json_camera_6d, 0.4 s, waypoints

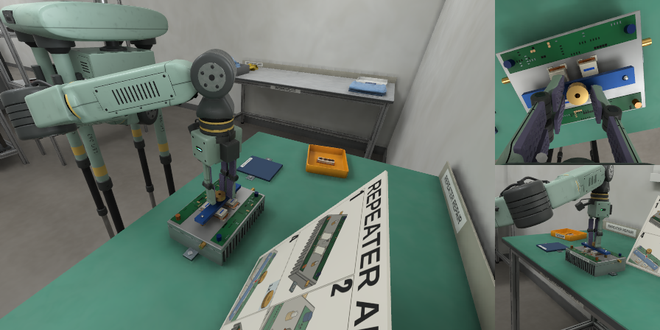R -62 59 504, -3 85 52, -71 35 -61, 32. Base. Camera 410, 3 -85 -52
{"arm": {"position": [-0.062, 0.059, 0.504], "rotation": [0.705, 0.393, -0.591, -0.708, 0.350, -0.613], "gripper": 0.032}, "base": [0.000, 0.000, 0.000]}

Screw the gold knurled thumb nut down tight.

{"arm": {"position": [-0.062, 0.059, 0.504], "rotation": [0.965, 0.165, -0.202, -0.259, 0.499, -0.827], "gripper": 0.032}, "base": [0.000, 0.000, 0.000]}
